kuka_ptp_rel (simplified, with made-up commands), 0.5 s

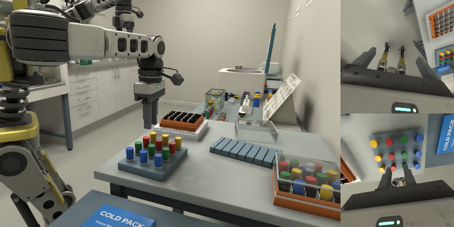R joints 94 93 -97 122 -92 88 -102, 315 -399 119, 0 0 -100, -76 -65 0, 32. L joints 118 18 -90 89 117 -99 74, 403 27 326, 0 0 -100, 0 -100 0, 110. Torso joints 439. Base. Camera 24 -983 337, 50 82 -28, 86 -51 3

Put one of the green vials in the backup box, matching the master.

R: PTP_REL {A1 -3.96, A2 5.22, A3 -2.67, A4 6.03, A5 -4.24, A6 -5.19, A7 3.13}
L: PTP_REL {A1 -0.05, A2 -0.03, A3 -0.03, A4 -0.11, A5 -0.03, A6 0.00, A7 -0.09}
SET_base({forward -0.5, left 0.0, turn_left -0.01})
